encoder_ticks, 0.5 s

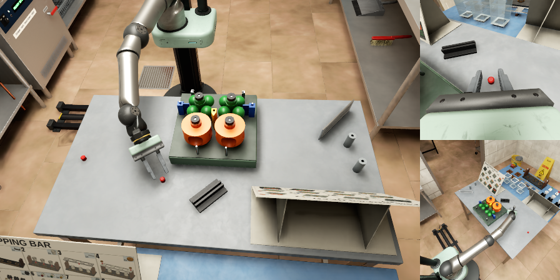R joints 11 82 48 32 -6 29 128, 923 115 49, 68 49 -55, 59 -81 0, 36. Torso joints 501. Base. Camera 1367 397 912, -56 -12 -82, -10 99 -7
2173,2981,2594,2408,1978,2380,3503,36,501,0,0,2048

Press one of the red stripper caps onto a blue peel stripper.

2162,3012,2599,2376,1982,2382,3482,36,501,0,0,2048
